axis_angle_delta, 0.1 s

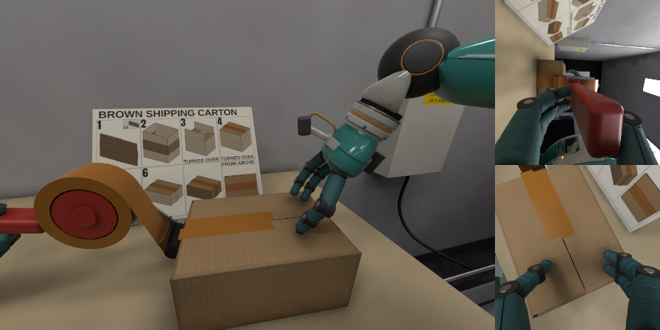R 484 -93 123, 15 43 -89, 97 -22 6, 76, tips 0 -47 145, 12 46 146, -12 46 146. L 411 326 143, 36 -93 9, -2 9 100, 17, tips 0 17 145, 12 -16 146, -12 -17 146. Base. Head 0 20. Camera 201 1 300, 94 0 -34, 0 -100 0

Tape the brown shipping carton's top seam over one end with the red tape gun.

right position: -0.2 -0.1 -1.2; rotation: -0.68 -0.73 0.02 1.3; gripper: 8.2; thumb: 0.0 -0.5 0.1; index: 0.0 0.0 0.0; middle: 0.0 0.0 0.0
left position: 0.1 -0.8 1.1; rotation: -0.98 -0.10 -0.15 1.2; gripper: 0.2; thumb: 0.0 -2.6 -1.3; index: 0.0 1.9 -0.8; middle: 0.0 1.9 -0.7
base: 0.0 0.0 0.0
